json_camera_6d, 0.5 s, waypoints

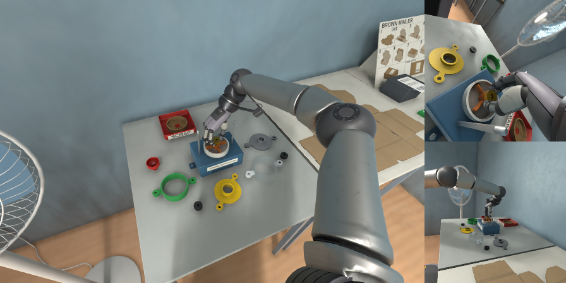R 13 -4 655, 2 66 75, -84 42 -34, 19, tips 13 23 104, 20 55 106, 5 55 106, -8 34 51. Base. Head -22 48. Camera 580, 0 -67 -74
{"arm": {"position": [0.013, -0.004, 0.655], "rotation": [0.540, 0.624, -0.565, -0.842, 0.418, -0.342], "gripper": 0.019, "thumb": [0.013, 0.023, 0.104], "index": [0.020, 0.055, 0.106], "middle": [0.005, 0.055, 0.106], "ring": [-0.008, 0.034, 0.051]}, "base": [0.000, 0.000, 0.000], "head": [-0.390, 0.832]}

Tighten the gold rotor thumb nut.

{"arm": {"position": [0.013, -0.004, 0.655], "rotation": [-0.504, 0.647, -0.572, -0.864, -0.372, 0.341], "gripper": 0.005, "thumb": [0.015, 0.042, 0.098], "index": [0.018, 0.044, 0.102], "middle": [0.005, 0.044, 0.102], "ring": [-0.008, 0.035, 0.048]}, "base": [-0.001, 0.000, 0.000], "head": [-0.388, 0.832]}
